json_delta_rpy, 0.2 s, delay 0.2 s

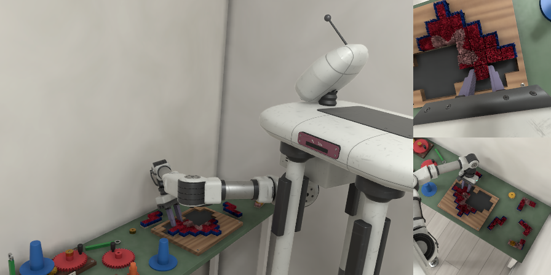R 619 261 31, -39 -16 -91, -40 92 0, 29. Base. Camera -638 884 814, 83 -48 -29, -49 -87 6

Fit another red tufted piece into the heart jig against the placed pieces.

{"arm": {"position": {"x": -1.3, "y": 0.3, "z": -0.5}, "grip": 0.22}}
